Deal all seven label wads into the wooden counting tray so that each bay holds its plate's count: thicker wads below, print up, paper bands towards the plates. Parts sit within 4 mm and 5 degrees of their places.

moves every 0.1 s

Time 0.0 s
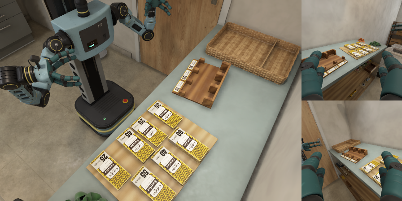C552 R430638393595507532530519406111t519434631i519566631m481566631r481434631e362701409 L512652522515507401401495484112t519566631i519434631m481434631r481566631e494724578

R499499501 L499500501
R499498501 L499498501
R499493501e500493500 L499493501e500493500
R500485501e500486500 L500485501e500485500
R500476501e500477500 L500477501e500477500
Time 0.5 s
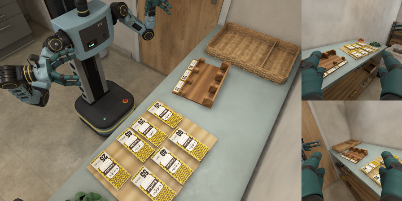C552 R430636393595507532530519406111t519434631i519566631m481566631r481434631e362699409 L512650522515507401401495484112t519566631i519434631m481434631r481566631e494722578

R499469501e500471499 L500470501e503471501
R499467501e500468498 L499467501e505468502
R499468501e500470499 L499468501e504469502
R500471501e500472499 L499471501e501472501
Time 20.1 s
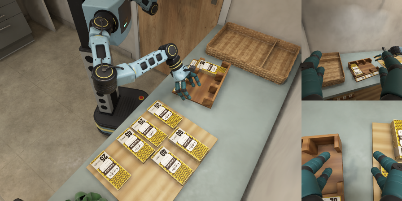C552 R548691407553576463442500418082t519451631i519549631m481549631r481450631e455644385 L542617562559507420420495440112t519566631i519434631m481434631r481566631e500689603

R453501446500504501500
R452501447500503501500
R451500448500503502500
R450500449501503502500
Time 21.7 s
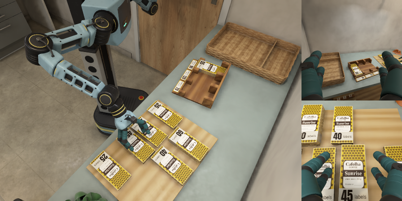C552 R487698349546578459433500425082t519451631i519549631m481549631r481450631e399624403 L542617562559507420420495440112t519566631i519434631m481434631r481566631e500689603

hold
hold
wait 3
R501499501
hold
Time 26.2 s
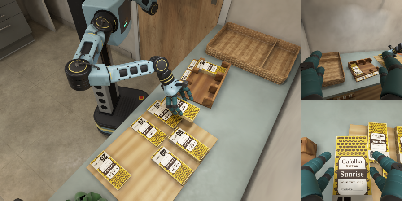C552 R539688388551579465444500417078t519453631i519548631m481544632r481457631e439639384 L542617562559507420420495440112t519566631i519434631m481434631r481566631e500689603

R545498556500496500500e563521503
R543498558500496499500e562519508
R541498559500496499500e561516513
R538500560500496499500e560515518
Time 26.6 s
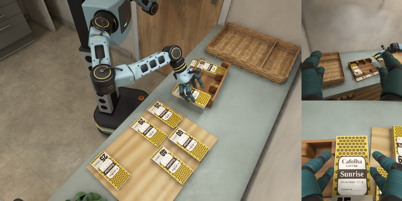C552 R555688406552579467447500415078t519453631i519548631m481544632r481457631e460646386 L542617562560507420420495440112t519566631i519434631m481434631r481566631e500689603

R535502557499496499500
R528508549
R520511537500498499500
R511510522
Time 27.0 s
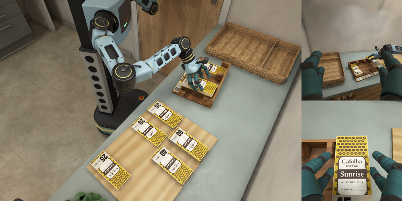C552 R565691423553578468450499413078t519453631i519548631m481544632r481457631e476651393 L542617562560507420420495440112t519566631i519434631m481434631r481566631e500689603

hold
R500501503500499500500
hold
hold
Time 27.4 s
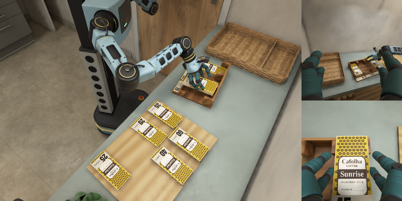C552 R567692426554578469451499413078t519453631i519548631m481544632r481457631e478652394 L542617562559507420420495440112t519566631i519434631m481434631r481566631e500689603

hold
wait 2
R498499499
hold
hold
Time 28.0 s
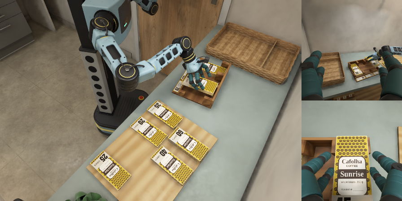C552 R566692426554579469451499413078t519453631i519548631m481544632r481457631e478652394 L542617562559507420420495440112t519566631i519434631m481434631r481566631e500689603

hold
R499504500
R499509500
R500515500
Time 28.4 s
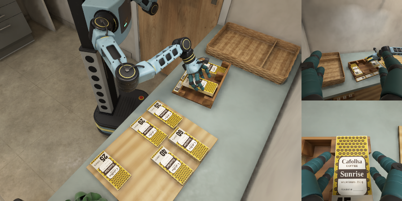C552 R567694426554579469451499413078t519453631i519548631m481544632r481457631e478652394 L542617562559507420420495440112t519566631i519434631m481434631r481566631e500689603

R500520500
R500522499
R501523499
R501524499
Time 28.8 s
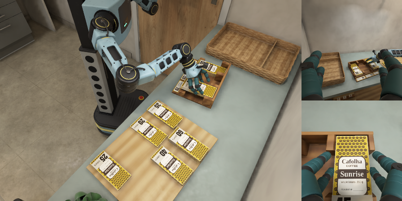C552 R567701425554579469451499413078t519453631i519548631m481544632r481457631e478655395 L542617562559507420420495440112t519566631i519434631m481434631r481566631e500689603

R501524499
R500521499
R499517500
R498510500
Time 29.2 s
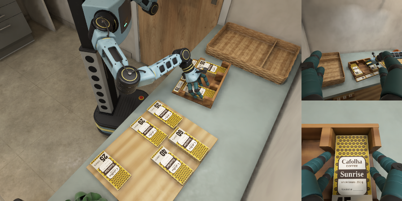C552 R568708425554579469451499413078t519453631i519548631m481544632r481457631e478657396 L542617562559507420420495440112t519566631i519434631m481434631r481566631e500689603

hold
hold
hold
Rt500497500i500502500m500509500r500491500
Rm500511499r500489499
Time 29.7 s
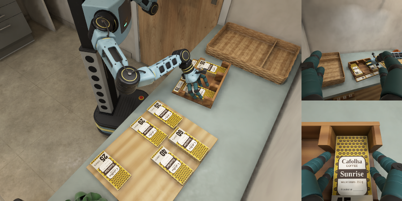C552 R567709425554579469451499413079t519452631i519548631m481545632r481456631e477658396 L542617562559507420420495440112t519566631i519434631m481434631r481566631e500689603

Rm500512498r500488498
R500500500m500506499r500494499
Ri500501500m500499500r500501500
Rm500496501
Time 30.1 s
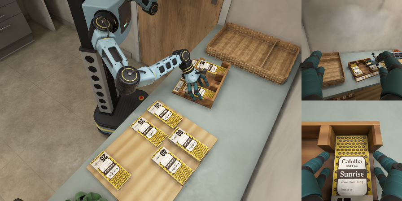C552 R567709425554579469451499413083t519450631i519549631m481554631r481446630e478658396 L542617562559507420420495440112t519566631i519434631m481434631r481566631e500689603

Rr500504501
hold
hold
R499486500t500499500i500501500r500499500
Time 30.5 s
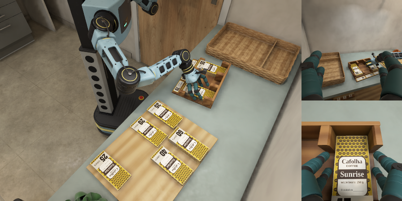C552 R568709425554579469451499413083t519450631i519550631m481551631r481450631e478658396 L542617562559507420420495440112t519566631i519434631m481434631r481566631e500689603

R498472500r500499500
R497454498
R492445494500501500500i500501500
R480454480
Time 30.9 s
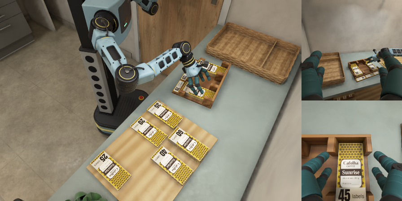C552 R566695424554578469451500413085t519449631i519550631m481551631r481449631e477654394 L542617562559507420420495440112t519566631i519434631m481434631r481566631e500689603

R466469466500502500500
R454486455500502500500
R448495450500503500500
R447499448
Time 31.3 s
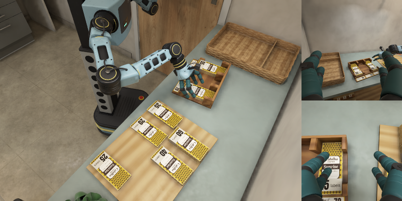C552 R552690410554578468449500414085t519449631i519551631m481551631r481449631e461648387 L542617562559507420420495440112t519566631i519434631m481434631r481566631e500689603

R447501449500503501500
R447501449500503501500
R447501449500503501500
R447501449500503501500
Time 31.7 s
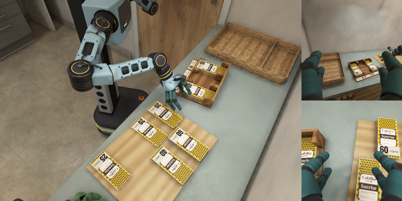C552 R535691393552578467446500416085t519449631i519551631m481551631r481449631e438640384 L542617562559507420420495440112t519566631i519434631m481434631r481566631e500689603

R447501449500503501500e436473514
R447501449500503501500e441475519
R447501449500503500500
R447500449500503500500
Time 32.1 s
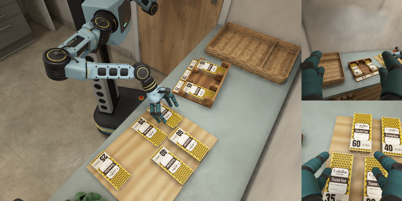C552 R518691376551579465444500417085t519449631i519551631m481551631r481449631e418631390 L542617562559507420420495440112t519566631i519434631m481434631r481566631e500689603

R447500449500504500500
R448500449
R448501450500503500500
R448500450500503500500e477485522
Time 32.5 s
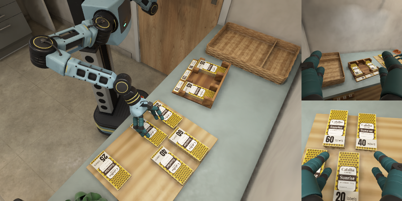C552 R501691360550579464441500419085t519449631i519551631m481551631r481449631e405623399 L542617562559507420420495440112t519566631i519434631m481434631r481566631e500689603

R447500449500503500500e481490519
R447500449500503500500e484495516
R447500449500503500500e487501512
R447500449500503501500e488507509
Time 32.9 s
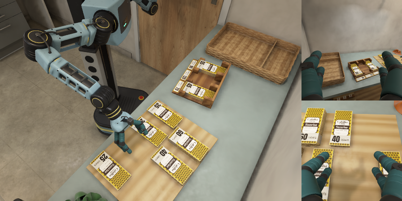C552 R483692343549579463439501421085t519449631i519551631m481551631r481449631e399621405 L542617562559507420420495440112t519566631i519434631m481434631r481566631e500689603

R448500450499503500500e489515506
R449504451
R452508454499502500500
R462515463
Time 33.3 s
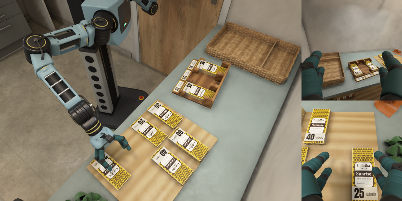C552 R467693327548578461437501423085t519449631i519551631m481551631r481449631e396627406 L541617562559507420420495440112t519566631i519434631m481434631r481566631e500689603

R473519474500502501500
R485516486
hold
hold
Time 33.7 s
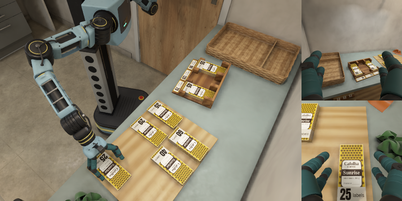C552 R462698321547579461436501423085t519449631i519551631m481551631r481449631e396631404 L542617562559507420420495440112t519566631i519434631m481434631r481566631e500689603

hold
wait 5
R500499501
hold
hold
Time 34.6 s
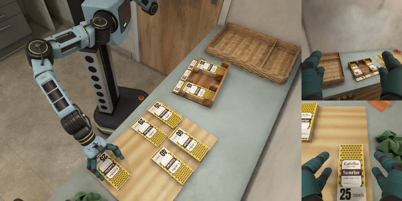C552 R462698321547579461435500424085t519449631i519551631m481551631r481449631e397631404 L542617562559507420420495440112t519566631i519434631m481434631r481566631e500689603

R500507501
R500515502
R500524502
R500528502
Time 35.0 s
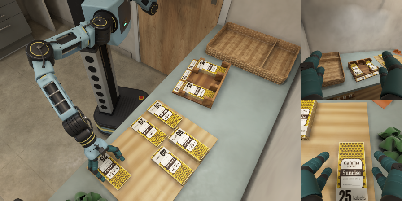C552 R462704322547579461436500424085t519449631i519551631m481551631r481449631e397632404 L542617562559507420420495440112t519566631i519434631m481434631r481566631e500689603

R500528501
R500524501
R500515501
hold
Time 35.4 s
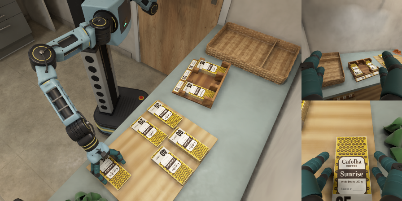C552 R462711322547579461436500424085t519449631i519551631m481551631r481449631e399635402 L542617562559507420420495440112t519566631i519434631m481434631r481566631e500689603

hold
hold
hold
Rt500506500i500495500m500495500r500506500
Ri500490500m500490500r500510500
